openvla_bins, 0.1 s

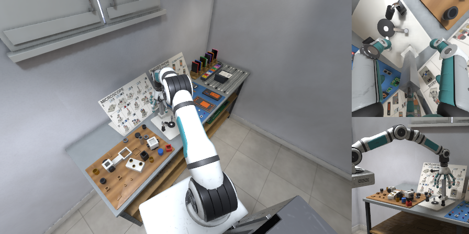R -111 -91 1086, -1 64 77, -56 -64 53, 136, tips 0 -76 147, 73 -23 147, 44 61 147, -45 61 147, -73 -23 147. Base. Camera 904, 0 -66 -75

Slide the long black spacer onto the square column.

126 125 114 127 135 136 194 128 130 128 125 129 128 127 126 128 130 126 128 131 129 128 128 128 128
